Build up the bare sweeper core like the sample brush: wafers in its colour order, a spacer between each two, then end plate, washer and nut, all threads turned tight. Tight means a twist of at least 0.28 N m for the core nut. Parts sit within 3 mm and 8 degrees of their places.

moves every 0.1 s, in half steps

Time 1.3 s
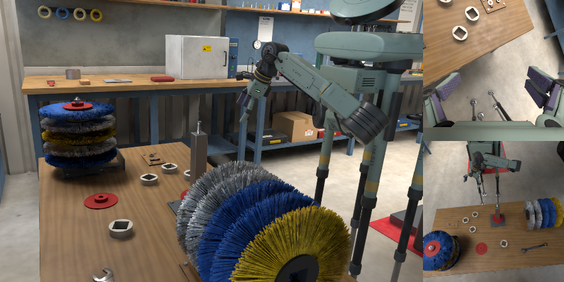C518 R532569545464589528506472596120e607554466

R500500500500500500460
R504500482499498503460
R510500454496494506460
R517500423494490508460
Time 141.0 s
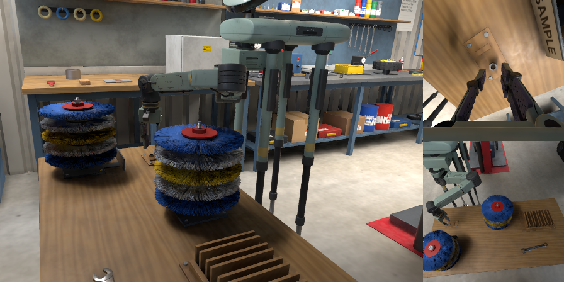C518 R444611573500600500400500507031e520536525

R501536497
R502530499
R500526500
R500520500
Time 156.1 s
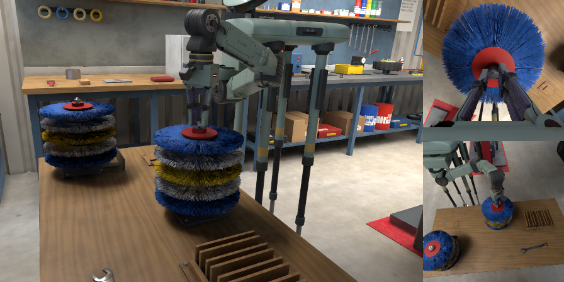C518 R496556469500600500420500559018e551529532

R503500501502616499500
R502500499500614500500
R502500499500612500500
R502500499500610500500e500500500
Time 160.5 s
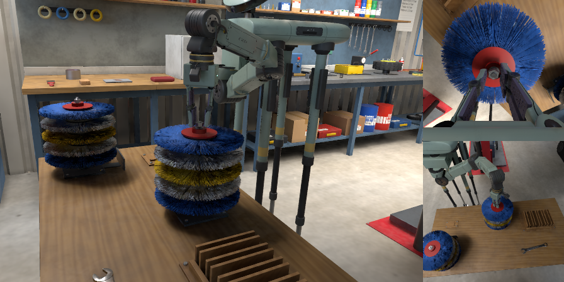C518 R496556469500600500400500509027e552523535

R500500500500386500500e499504496
R502500499502388499500
R500500500502384499500e497504497
R500500500500386500500
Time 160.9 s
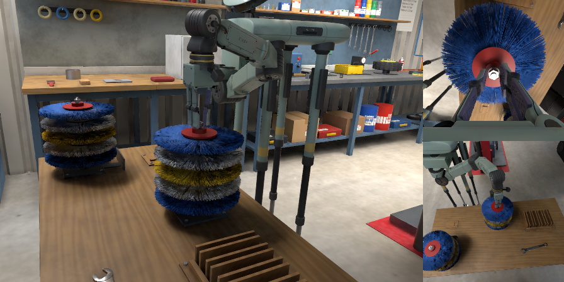C518 R496556469500600501425500434027e551523534

R498500501500386500500e502502499
R500500500499386498500
R500500500500386500500e499502498
R500500500500404500500
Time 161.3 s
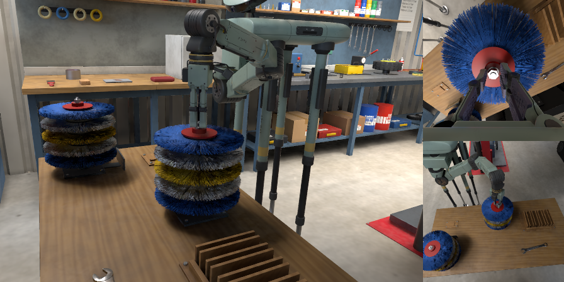C518 R496556469500600500495500400027e551523535

R500500500500444500500
R500500500
hold
hold
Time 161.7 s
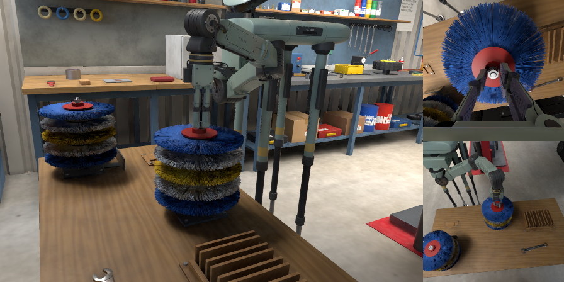C518 R496556469500600500520500402027e552523535

R500500500500500500488
hold
hold
hold
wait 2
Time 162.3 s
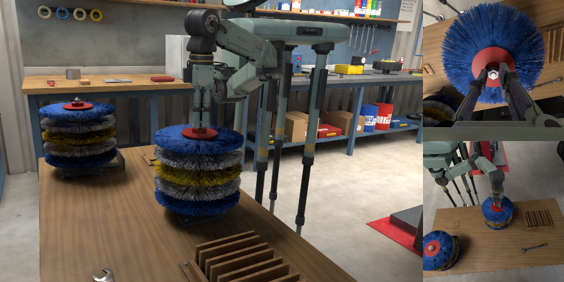C518 R496556469500600500520500402021e552523535

hold
hold
hold
hold
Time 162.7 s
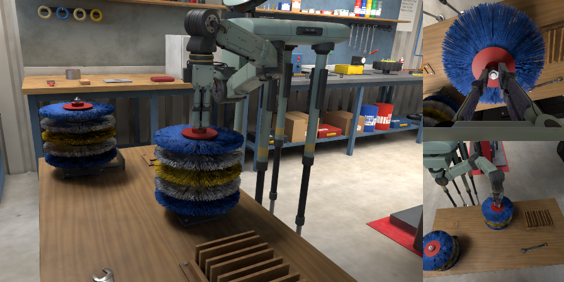C518 R496556469500600500520500402018e552523535

R500500500500516500500
R500500500500558500500
R500500500500596500500
R500500500500610500500
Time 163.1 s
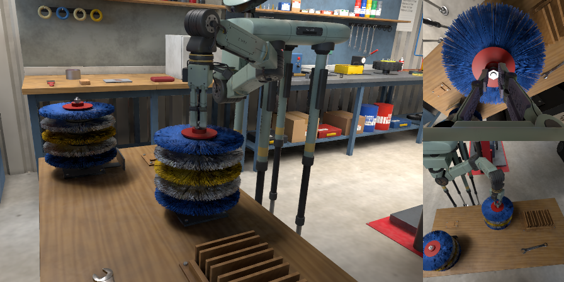C518 R496556469500600500475500403018e552524534

R500500500500612500500
R500500500500614500500
R500500500500616500500
R500500500500612500500
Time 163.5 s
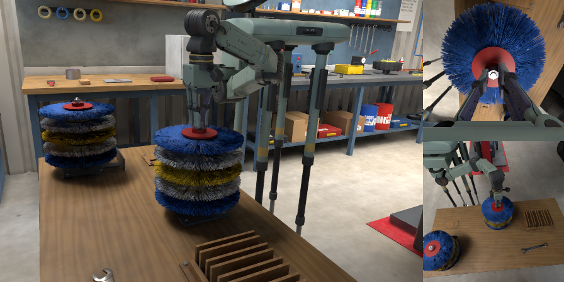C518 R496556469500600500413500451018e552526533

R500500500500614500500
R500500500502614499500e499496503
R500500500502614499500
R502500499500614500500
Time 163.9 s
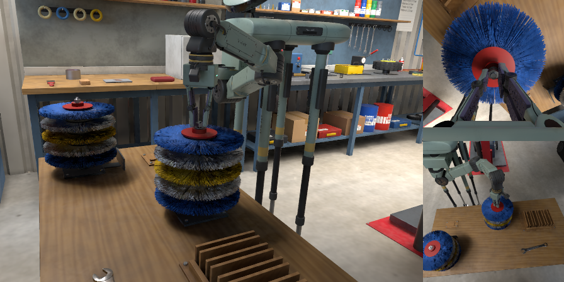C518 R496556469500600500404500529018e551527533

R502500499500614500500
R500500500500612500500
R500500500500612500500e501490504
R500500500500612500500
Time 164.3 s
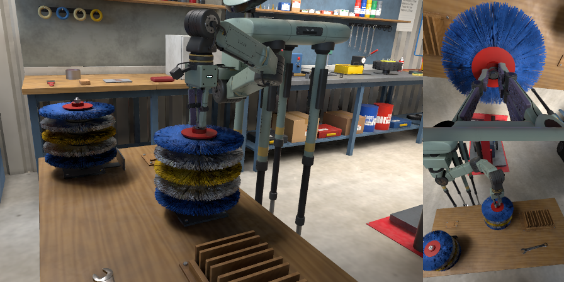C518 R496556469500600500454500589018e551528532

R502500499500614500500
R502500499500614500500
R502500499500612500500
R502500499500614500500e499490504
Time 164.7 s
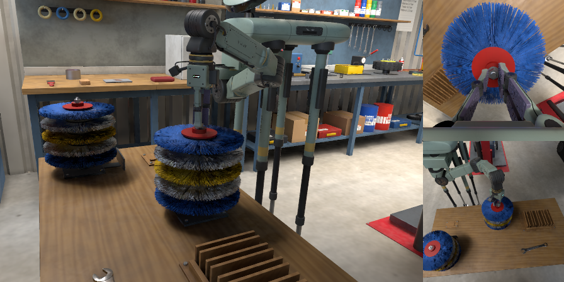C518 R496557469500600500533500595018e551529532

R502500499500614500500
R502500499500612500500
R502500499500612500500
R502500499500612500500e501494502
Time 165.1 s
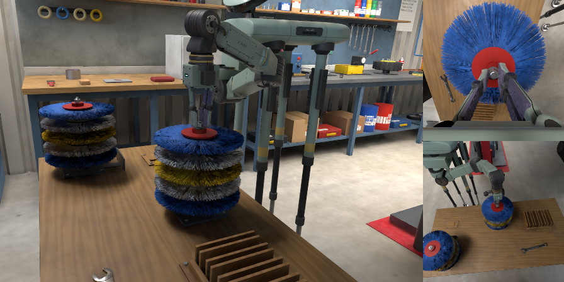C518 R496557469500600500591500542018e551528532

R502500499500614500500e499486504
R502500499500612500500
R502500499500598500500
R500500500500554500500
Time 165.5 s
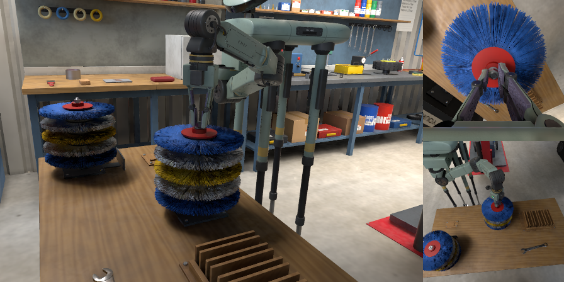C518 R496557469500600500596500472018e551528533

hold
R500500500500502500500
hold
R502500499500500500510
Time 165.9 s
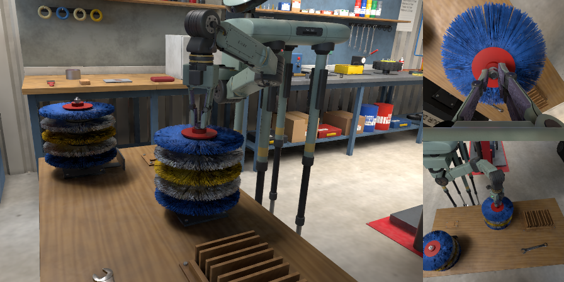C518 R496557469500600500595500469019e551528532

R502500499500500500508
hold
hold
R498500501500484500500
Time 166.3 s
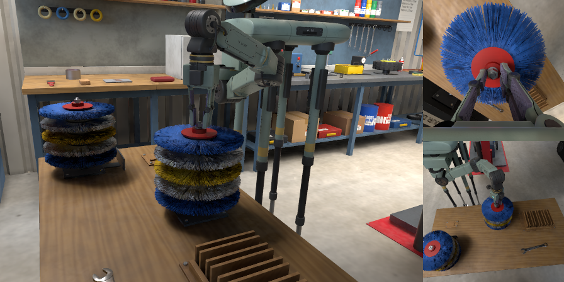C518 R496557469500600500595500470027e551528533

R498500501500442500500
R500498500500406500500
R500498500500388500500
R500500500500386500500
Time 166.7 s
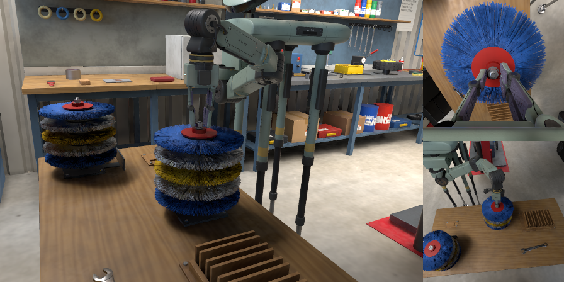C518 R496556469500600500594500535027e551526533

R500502500500386500500
R500500500500388500500
R500500500500388500500
R500500500500388500500
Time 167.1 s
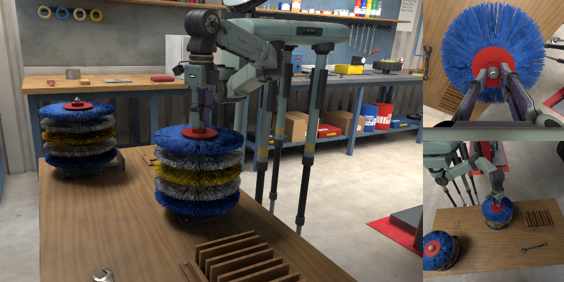C518 R496557469500600500542500591027e552524534

R500500500500386500500e500498500
R500498500500384500500
R500500500500386500500e501506497
R500500500500386500500
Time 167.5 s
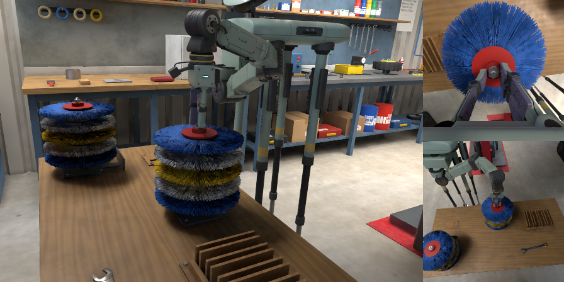C518 R496556469500600500463500593027e552523535

R500500500500388500500e499504498
R500500500500386500500
R500500500500388500500e499502498
R500500500500386500500
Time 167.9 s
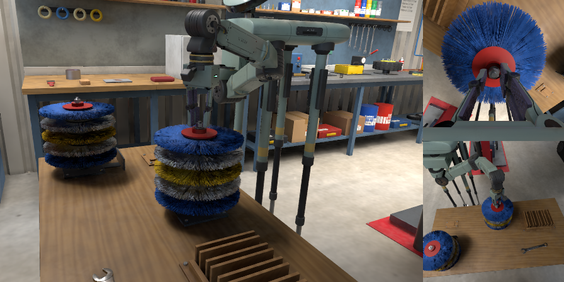C518 R496556469500600500407500537027e552523535

R500500500500386500500e499502498
R500500500500384500500
R500500500500388500500e499504498
R500500500500388500500
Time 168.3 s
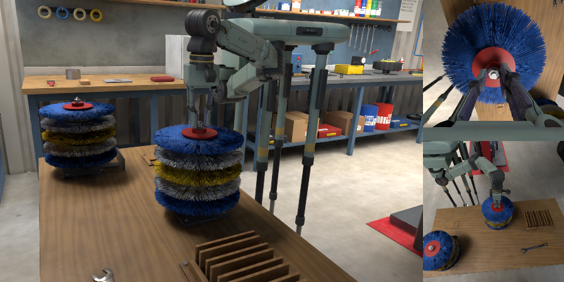C518 R496556469500600500409500459027e552523535

R500500500500388500500e499502498
R500500500502384499500
R500500500502386499500e497500499
R500500500500386500500e499502498
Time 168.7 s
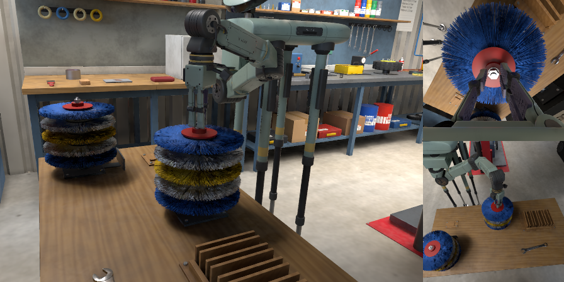C518 R496556469500600501467500406027e551523535

R500500500500386500500
R500500500500404500500e500498500
R500500500500446500500
hold
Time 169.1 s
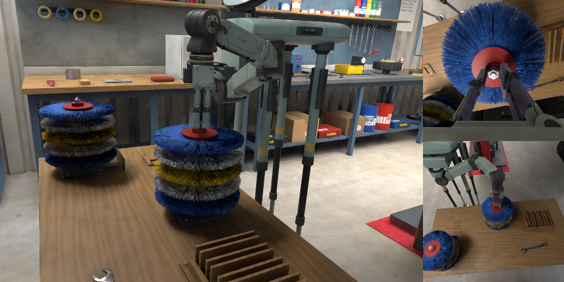C518 R496557469500600500521500402027e552523535

R500500500
hold
hold
R500500500500500500488
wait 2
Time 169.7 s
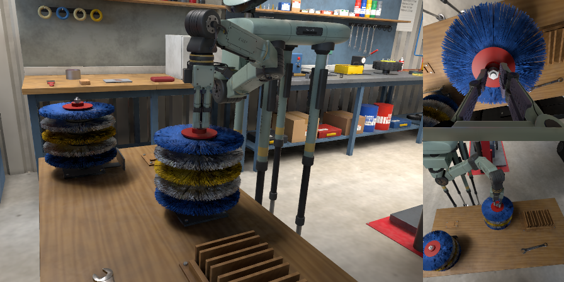C518 R496557469500600500521500402021e552523535

hold
hold
hold
R500500500500504500500
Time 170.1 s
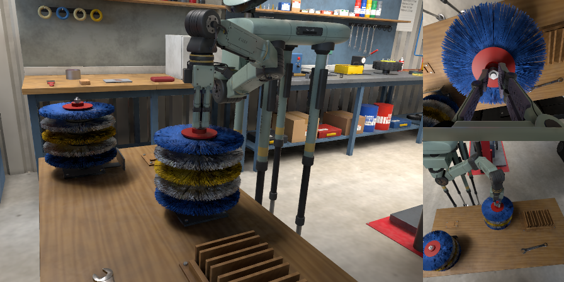C518 R496557469500600500521500402018e552523535

R500500500500536500500
R500500500500578500500
R500500500500606500500
R500500500500612500500
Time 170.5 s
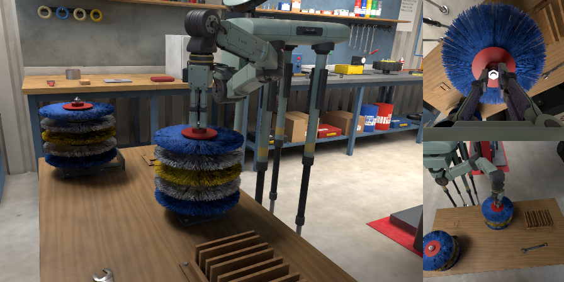C518 R496557469500600500475500403018e552525534

R500500500500612500500
R500500500500614500500
R500500500500614500500
R500500500500612500500
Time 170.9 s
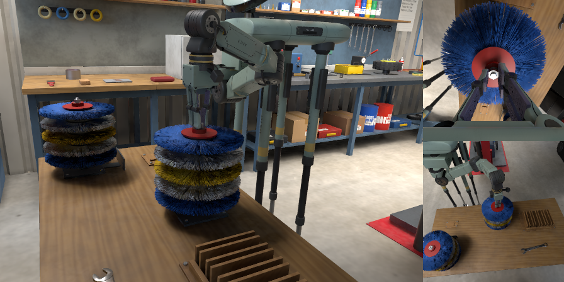C518 R496557469500600500413500450018e551527533

R500500500500614500500
R500500500500614500500e501494504
R500500500501614502500
R500500500501612502500
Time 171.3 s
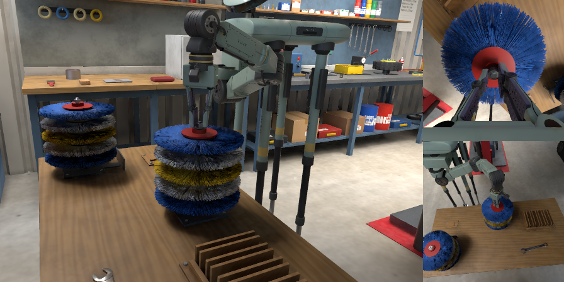C518 R496557469500600500404500529018e551527533

R500500500500612500500
R500500500500614500500e501496502
R502500499500612500500
R502500499500612500500e503498503
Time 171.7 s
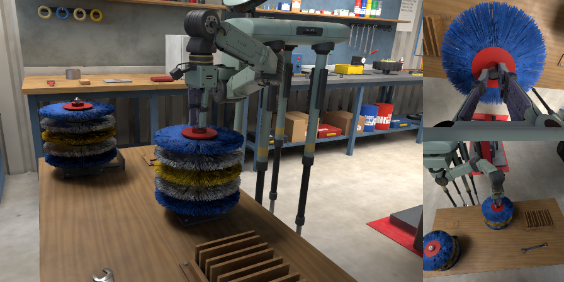C518 R496557469500600500455500589018e551527533

R502500499500612500500
R502500499500614500500
R502500499500612500500e501496502
R502500499500614500500e501490504
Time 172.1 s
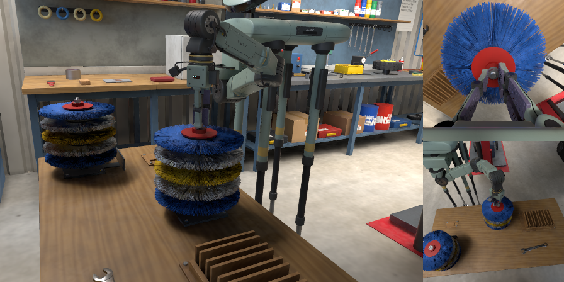C518 R496557469500600500533500594018e551528533

R502500499500612500500
R502500499500614500500
R502500499500614500500
R502500499500614500500e501492504
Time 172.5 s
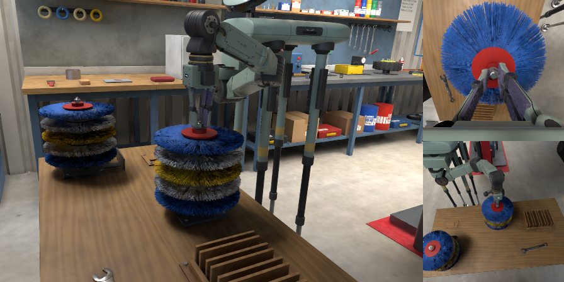C518 R496557469500600500590500543018e551529532

R502500499500616500500
R502500499500610500500
R502500499500578500500
R500500500500536500500
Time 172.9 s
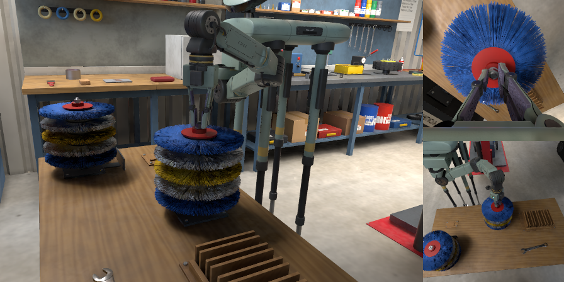C518 R496557469500600500596500473018e552528532

hold
hold
R502500499500498500510
R502500499500498500508
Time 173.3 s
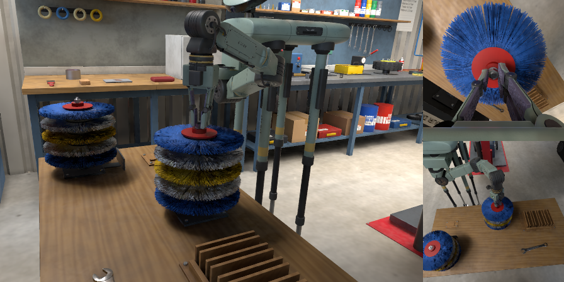C518 R496557469500600500595500469019e552528532

hold
hold
R497500499500498500500
R497500499500464500500
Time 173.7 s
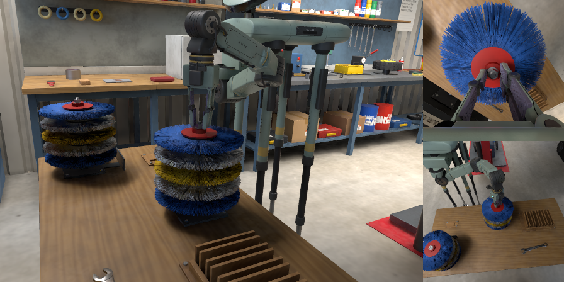C518 R496557469500600500595500470027e552528532

R500500500500422500500
R501500502500396500500
R500498500500386500500e501480508
R500500500500386500500
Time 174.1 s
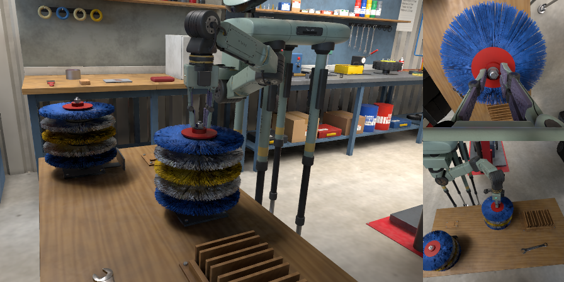C518 R496557469500600500594500534027e552526533

R500500500500386500500
R500500500500386500500
R500500500500386500500e499494503
R500500500500388500500
